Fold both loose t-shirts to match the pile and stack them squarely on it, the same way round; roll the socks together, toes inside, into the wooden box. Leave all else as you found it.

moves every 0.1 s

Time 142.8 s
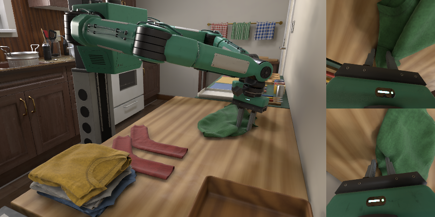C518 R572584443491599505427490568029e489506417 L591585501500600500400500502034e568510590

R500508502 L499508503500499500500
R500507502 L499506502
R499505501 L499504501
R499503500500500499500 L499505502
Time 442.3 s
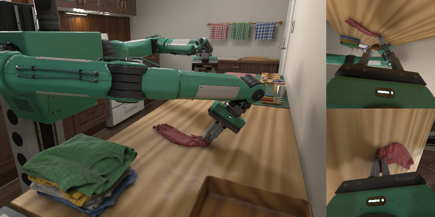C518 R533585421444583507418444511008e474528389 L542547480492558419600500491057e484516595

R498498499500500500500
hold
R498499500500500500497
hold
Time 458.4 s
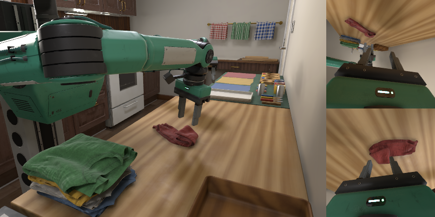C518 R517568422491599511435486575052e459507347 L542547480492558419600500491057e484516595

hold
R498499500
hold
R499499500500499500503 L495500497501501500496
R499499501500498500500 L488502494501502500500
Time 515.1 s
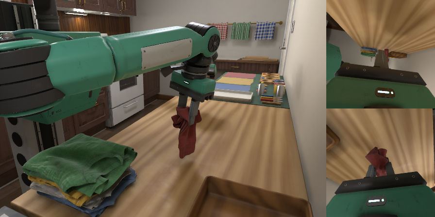C518 R513557394488598512431483570028e446514329 L532556478467564431590500457000e492516589

R499499500500500500497
hold
hold
hold
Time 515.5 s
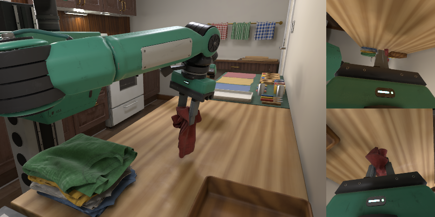C518 R513557395488598512431483570025e446514330 L532556478467564431590500457000e492516589

hold
hold
hold
hold
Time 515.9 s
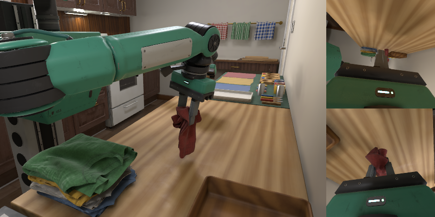C518 R513557395488598512431483570025e446514330 L532556478467564431590500457000e492516589

hold
hold
hold
hold
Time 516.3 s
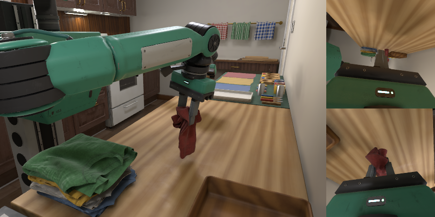C518 R513557395488598512431483570025e446514330 L532556478467564431590500457000e492516589

hold
hold
hold
hold
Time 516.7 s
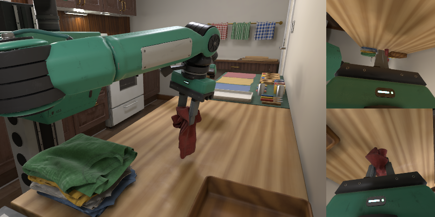C518 R513557395488598512431483570025e446514330 L532556478467564431590500457000e492516589

hold
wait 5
R498499492500499499500
R498498485499498499500
R497497481499497499500
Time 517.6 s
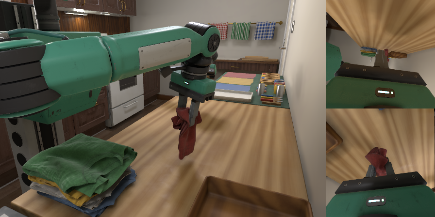C518 R513557391488599512430484569025e445514328 L532556478467564431590500457000e492516589

R497496478499496499500
R496496476499496499500
R496497475499496498500
R496497473498496498500
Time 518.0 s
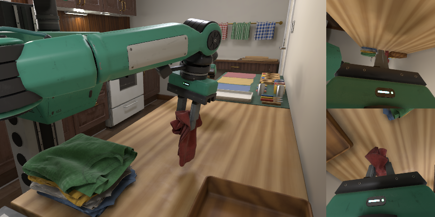C518 R512556381490599509425486565025e440513324 L532556478467564431590500457000e492516589

R495497472498495499500
R494497471499495498500
R493497471499495498500e484498488
R492497472499495499500e486497490
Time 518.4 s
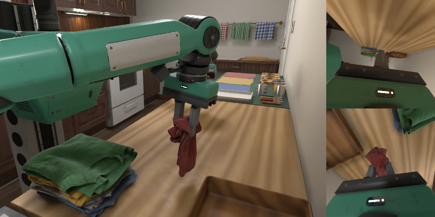C518 R510555370491599507421489560025e433512318 L532556478467564431590500457000e492516589

R492498473499495499500e485498490
R492498473499495498500e485499490
R492498473499495498500e487502491
R492498475499496499500
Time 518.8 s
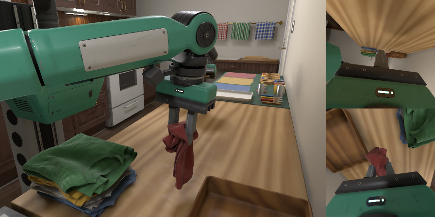C518 R506554357493600505416492553025e426512314 L532555478467564431590500457000e492516589

R492499476499496499500
R492498479499496499500
R492498481499496499500
R493499483499497499500
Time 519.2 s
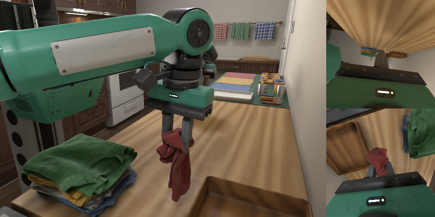C518 R503554347494600503412494548025e420513310 L532556478467564431590500457000e492516589

R494499487499498499500
R496499492
hold
hold
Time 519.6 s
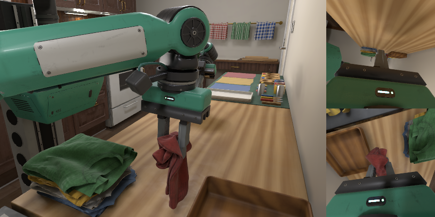C518 R502554343495600502412495546025e418513309 L532555478467564431590500457000e492516589

hold
hold
hold
hold
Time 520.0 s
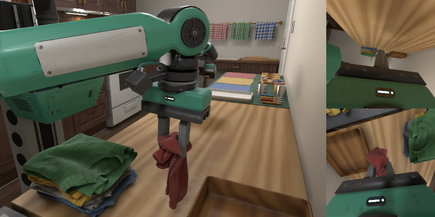C518 R502554343495600502412495546025e418513309 L532556478467564431590500457000e492516589

hold
hold
hold
hold
hold
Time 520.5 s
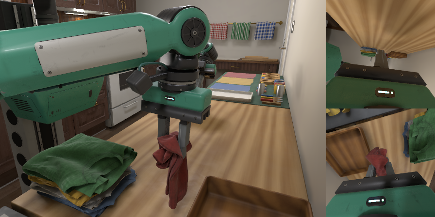C518 R502554343495600502412495546025e418513309 L532556478467564431590500457000e492516589

R502502498
R505505496500499499500
R507507495 L499499500
R508507494
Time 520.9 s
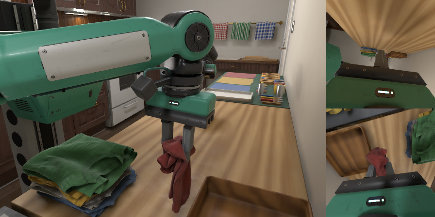C518 R504556342496600502411495546025e419514309 L532556478467564431590500457000e492516589

R509507493
R510507493500499499500
R511508493
R512508492
